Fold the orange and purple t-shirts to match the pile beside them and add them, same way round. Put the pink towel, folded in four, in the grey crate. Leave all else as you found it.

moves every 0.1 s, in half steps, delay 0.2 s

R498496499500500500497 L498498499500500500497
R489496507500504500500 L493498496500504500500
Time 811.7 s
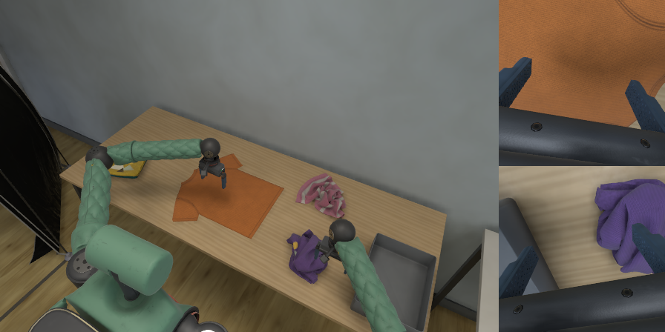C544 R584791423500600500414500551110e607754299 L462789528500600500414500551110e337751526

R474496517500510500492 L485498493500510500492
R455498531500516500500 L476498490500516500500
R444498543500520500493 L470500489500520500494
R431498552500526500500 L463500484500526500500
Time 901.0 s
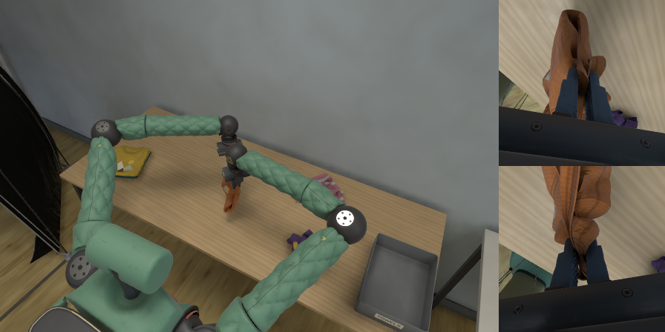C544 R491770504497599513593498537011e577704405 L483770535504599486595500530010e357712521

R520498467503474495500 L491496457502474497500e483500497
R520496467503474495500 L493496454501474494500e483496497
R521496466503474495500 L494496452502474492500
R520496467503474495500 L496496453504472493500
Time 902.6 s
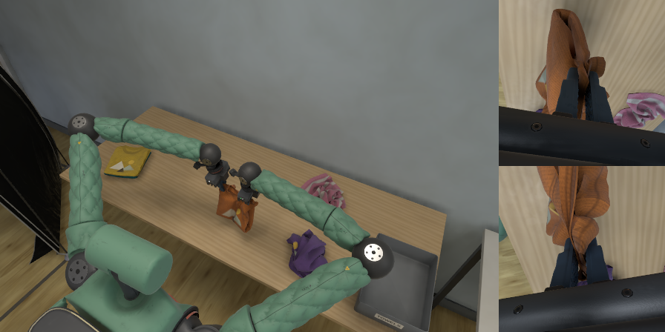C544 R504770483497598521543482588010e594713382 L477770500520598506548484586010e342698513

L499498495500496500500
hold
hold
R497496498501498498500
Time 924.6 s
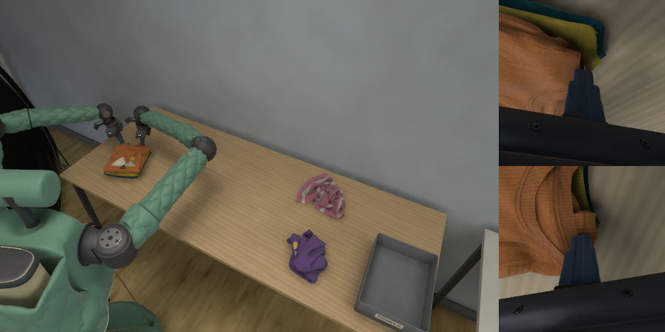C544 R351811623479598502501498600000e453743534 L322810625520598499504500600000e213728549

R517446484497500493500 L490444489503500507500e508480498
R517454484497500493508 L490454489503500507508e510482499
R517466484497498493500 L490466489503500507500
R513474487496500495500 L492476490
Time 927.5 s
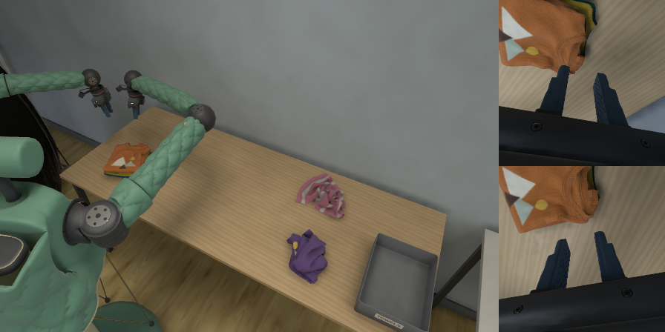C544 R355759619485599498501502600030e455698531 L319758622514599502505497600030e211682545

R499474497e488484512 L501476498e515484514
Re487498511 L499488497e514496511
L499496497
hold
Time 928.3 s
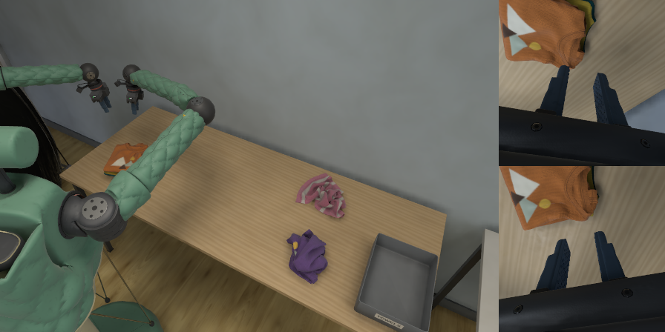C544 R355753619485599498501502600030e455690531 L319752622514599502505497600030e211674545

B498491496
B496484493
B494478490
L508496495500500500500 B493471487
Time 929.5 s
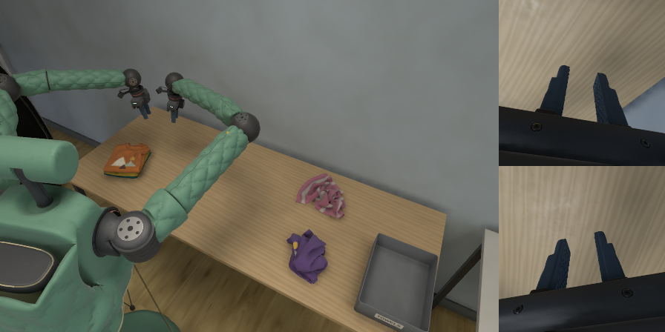C544 R414752600485599500512502599030e500690504 L379752607515599500516497599030e258674544

B482435470
B482434470
B482434470
B483434470
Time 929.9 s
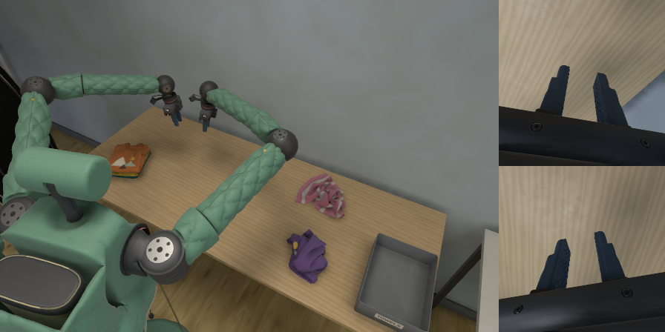C544 R456753582485599501521502598030e532690479 L421752592515599499524497597030e295674539

B483435470
B483436470
B484439472
B484440473
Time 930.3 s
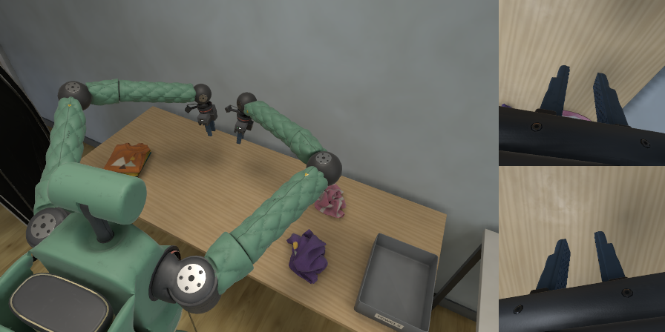C544 R498753559485599502529502596030e565690451 L464752573514599498532497595030e334674531

B485444475
B486449476
L496496500 B488453478
B489457480
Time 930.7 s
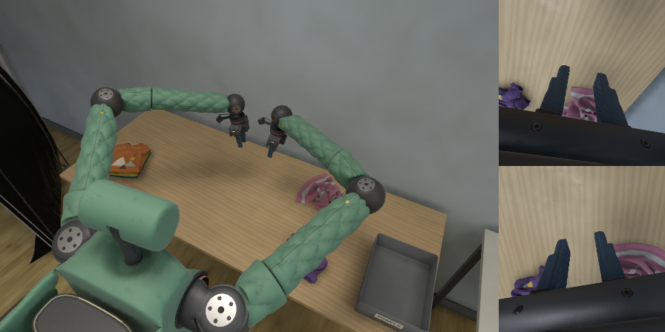C544 R533752537485599504536502593030e592690423 L500752553514599497539497592030e367674521

B491464484
B492468486
B494475489
B495482491
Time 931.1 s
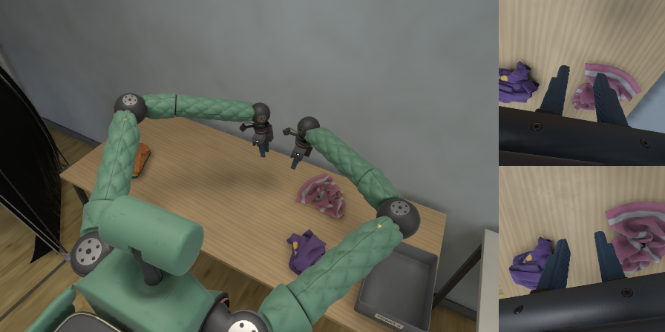C544 R556753519485599504541502591030e610690401 L525752537514599496545497590030e392674512

B496488494
B498494498
hold
hold
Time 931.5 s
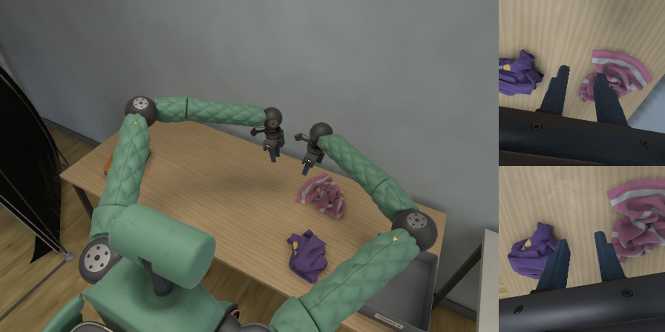C544 R566752511486599505543502590030e618690390 L534752530514599496547497588030e402674507

hold
hold
hold
hold
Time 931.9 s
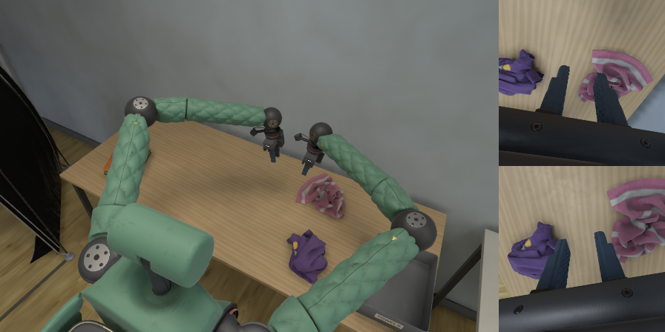C544 R565753512486599504543502590030e618690390 L534752530514599496547497588030e403674507

hold
hold
R504502493500506500500 L500502496
R512508488498514499500 L502508492500502500503
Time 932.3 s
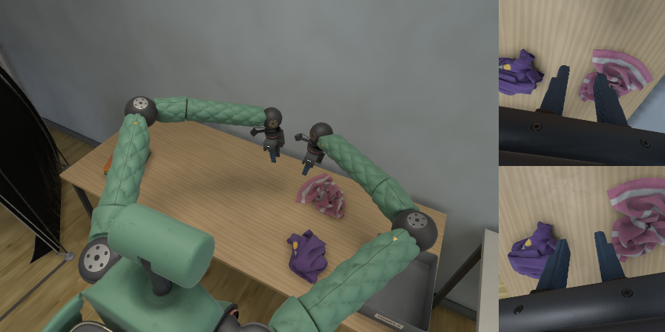C544 R565752511486599505543502590030e618690390 L534752530514599496546497588030e403674507

R520512482497522501500 L504512486500504500500
R522514478497528501503 L505516484498506499500
R527518474497532501500 L508518484498506499500
R529520475497534501504 L508520484498506499500
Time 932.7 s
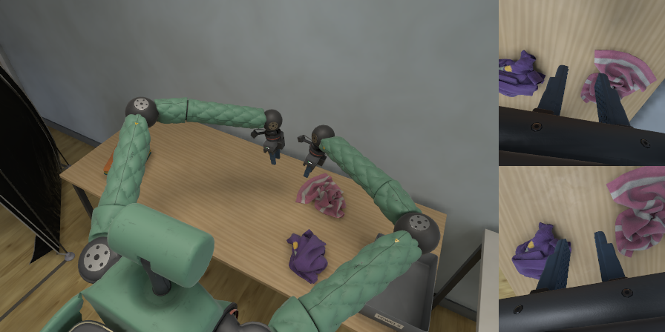C544 R568755509486599505554503584030e620690388 L534754529514599495548498588033e403675507

R530522474496536502500 L510522480499506497500
R528522473496538502500 L508524479501508498503e525522506
R527520474496536500500 L507522481500508500500e527520505
R527518474496536500503 L507520481498508499504e527522505
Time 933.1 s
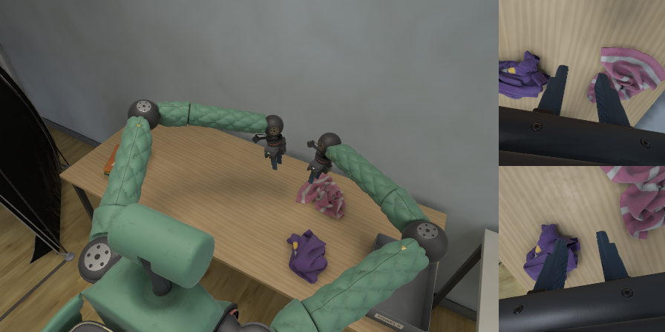C544 R575760504486599506573506568034e623692382 L536759525515599493552498585033e405679508

R524518475497536501500 L508522479498506499500e525526506
R523520474496536502500 L508520479501506498500
R524520475496536502500e506508490 L508520479501508498500
R524520475496536502500 L508520479500508500503
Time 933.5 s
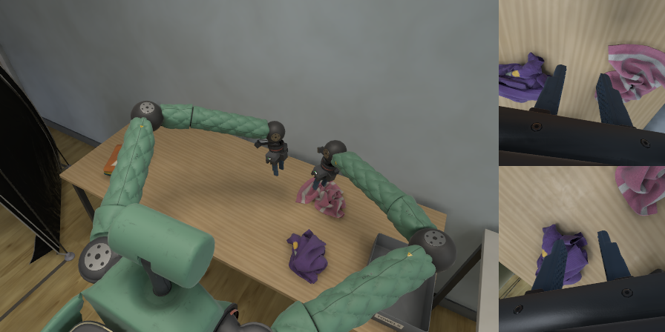C544 R580764499488599507588508546037e626692376 L538764521515599492557498582037e407680508

R521518477496536502500 L508520479500508500500
R519518476496536502504 L508518479501508498500
R519518476495536501500 L506520478501508498500
R519516476495536501500 L506518478501508498503
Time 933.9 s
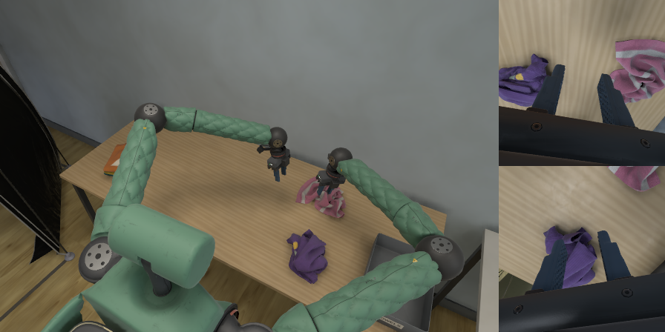C544 R586769495487599507597511521037e629693371 L541769517515599492561498579040e409683509

R517518475496538502500 L506518478501508498500e527518502
R517518475496536502500 L509518477501508498500
R514516476496536502500 L510518476501508498500
R516516477496536502504 L507520476502508501500
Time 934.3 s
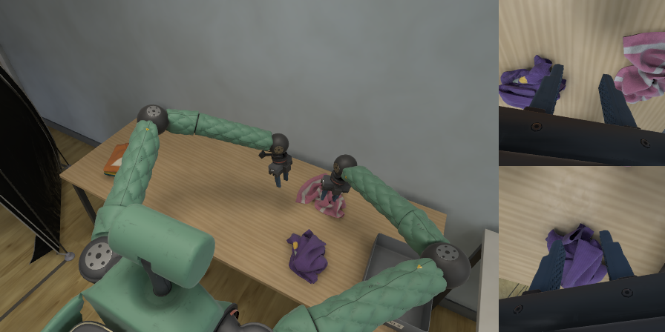C544 R590774490488599507599513493041e631694366 L543774513515598492566496575043e411685509

R514518476495536504500e503508495 L506518478503508499500
R513518478495536504500 L507516476501510498503
R512516477495536504500 L507518474501510498500
R513516475495536504500 L508518475501510498503
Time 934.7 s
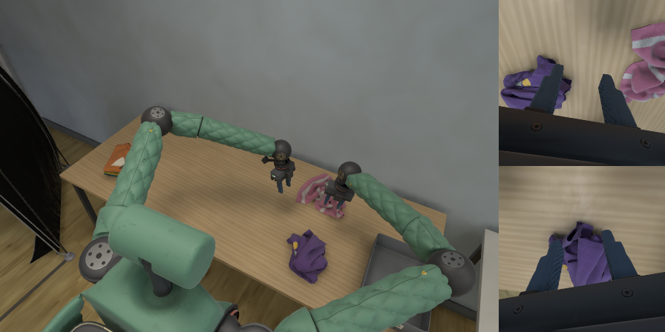C544 R594778485487599507594515468045e633695361 L545778508515599492570495571043e414686509

R513516475496536502500 L510516476501508498500
R512516477496536502504 L508516475501508498500e531516500
R509516477495536504500 L509516473503510499500
R507514476495536504500 L508514475503510499500
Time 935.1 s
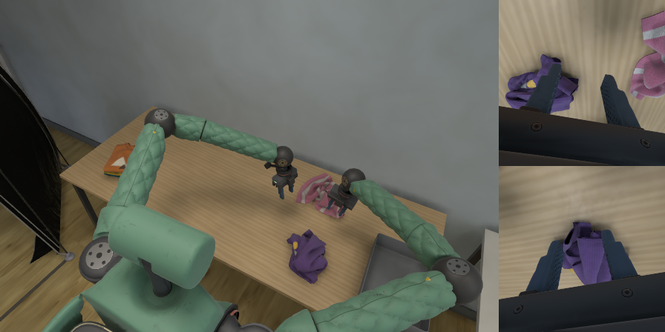C544 R597782480486599508581516444045e635696357 L547782503515598491575494566048e417689509

R506512478495532504500 L507512476501508498500
R506510483498526503500 L505510480501506498503
R503508488498520503500 L503508483500506500500
R501504491497514501500 L503504488500504500500
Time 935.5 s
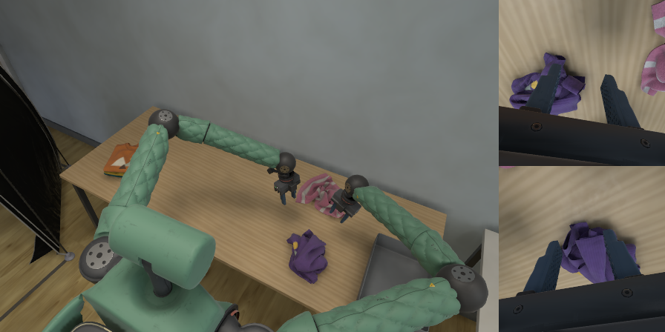C544 R599786476485599508564516425049e636697352 L550786498515598492579493561048e420690509

R499500495498508499500
L497498498
hold
hold
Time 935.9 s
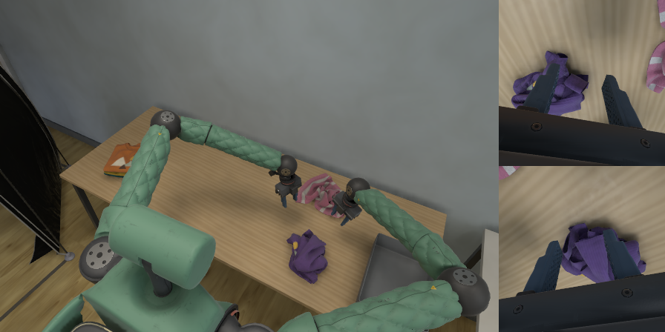C544 R600787474485599509557516419049e637698350 L551787496515598492580493559051e422691509

hold
hold
R492510505496498502500
R487524511492494502496e487512553
R479538515486490503500
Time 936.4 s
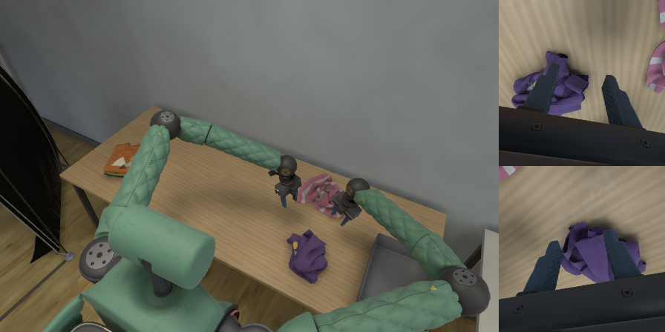C544 R600787474485599508557515420049e637698350 L551787496515598491580493559051e422691509

R475546518482488503493
R471560517479486504500
R469566516480484506500
R470568507480484506500
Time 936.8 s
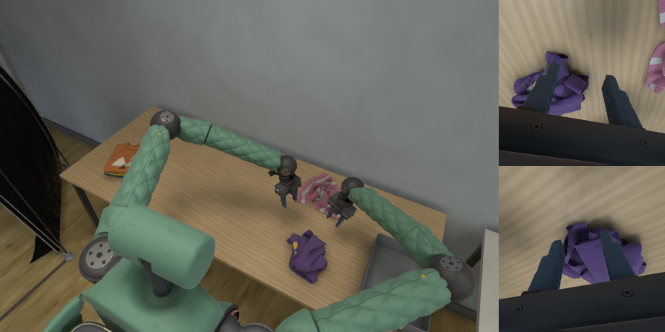C544 R596797478482598496563508423042e634700360 L550787496515598491580493559051e422691509

R468566499481486507500
R467558492485488505500
R471546487488490504497
R477534484491492504497
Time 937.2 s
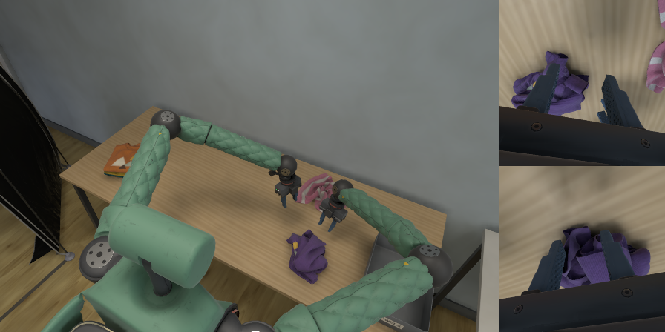C544 R590811479478596480571502429042e630708374 L551787496515598491580493559051e422691509

R482524487e487522525
R489512491497498501500
hold
hold
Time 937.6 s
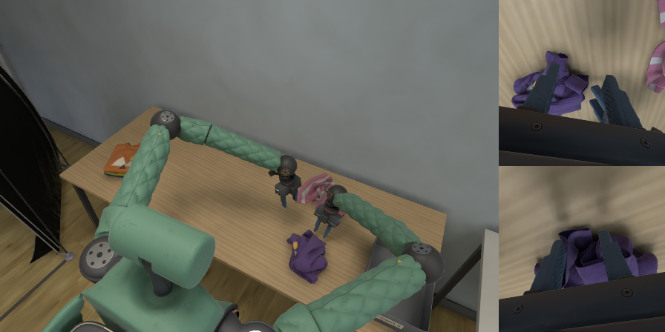C544 R586819477477594474574499433039e628713378 L550787496515598491580493559051e422691509

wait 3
R498500496
R497504493500500500497
R496508491
R496512491
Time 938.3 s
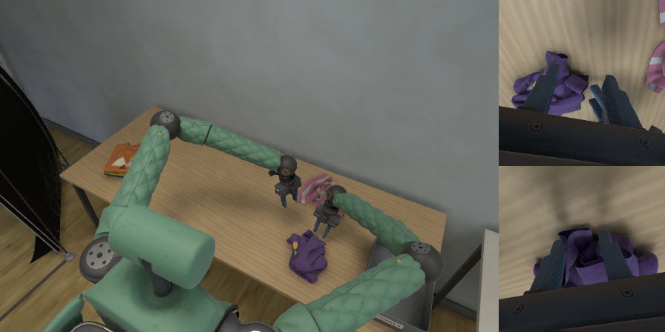C544 R585819476477594473574499433039e627713379 L550787496515598491580493559051e422691509

R496514488
R495514490
R495514492
R494512494
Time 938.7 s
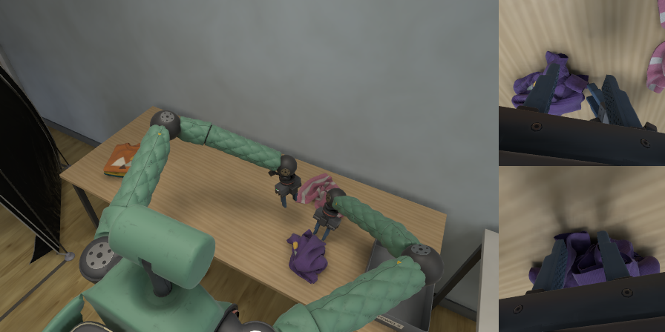C544 R585822474477594473574499433036e628715378 L550787496515598491580493559051e422691509

R496508495
R496506495
R498502496
hold
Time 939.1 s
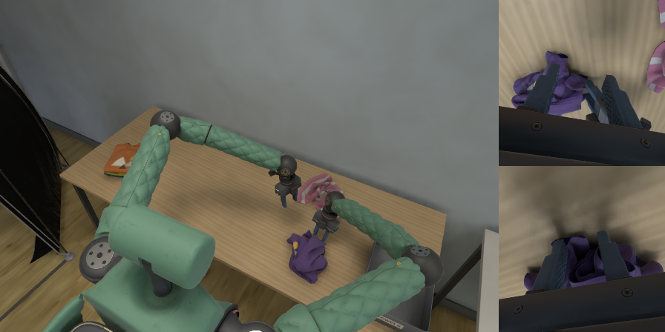C544 R584825473477594473574499433036e628716378 L550787496515598491580493559051e422691509

hold
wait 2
R497500498
R497502498
R497504498
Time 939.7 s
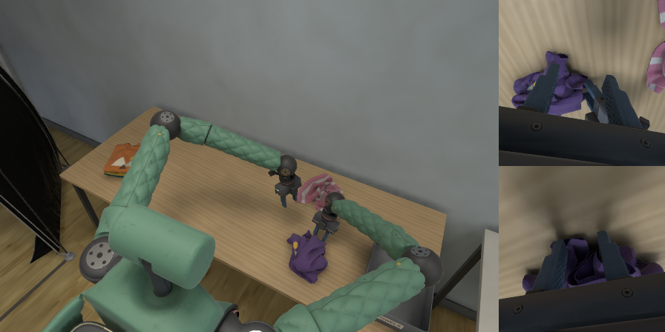C544 R584826473477594473574499433036e628717378 L550787496515598491580493559051e422691509

R497502498
R495502497
R495502497
R498502496
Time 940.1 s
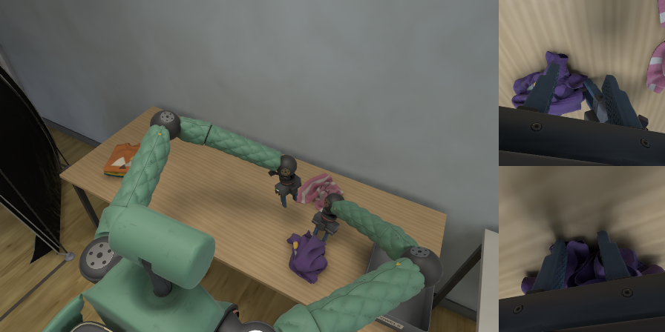C544 R584827473477594473574499433036e628717378 L551787496515598491580493559051e422691509

R498500496500500500494
hold
R497502498 L498498499
hold
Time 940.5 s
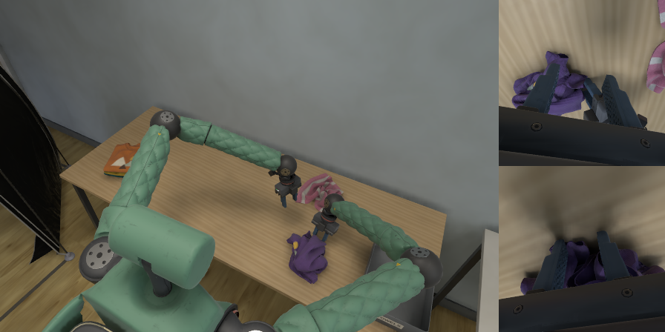C544 R584828472477594474574500433031e628718378 L550787496515598491580493559051e422691509

hold
hold
R499502497501500498493
hold
hold
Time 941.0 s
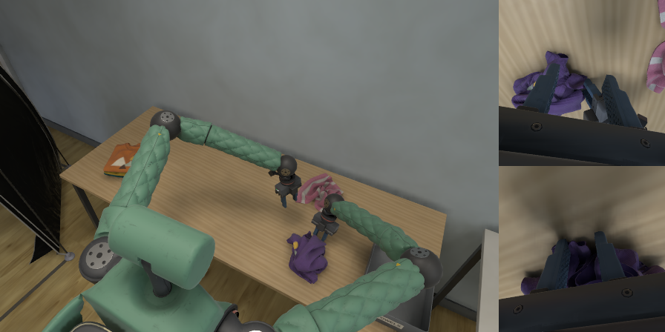C544 R584828472477594474574500433030e628718378 L551787496515598491580493559051e422691509

hold
hold
hold
R499500497498500499493
hold
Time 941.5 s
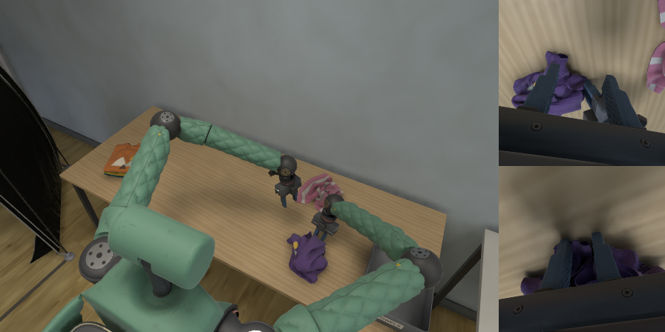C544 R584828472477594474574500433025e628718377 L551787496515598491580493559051e422691509

R498502496
hold
R498502496500500500493
R499500497
R500502496
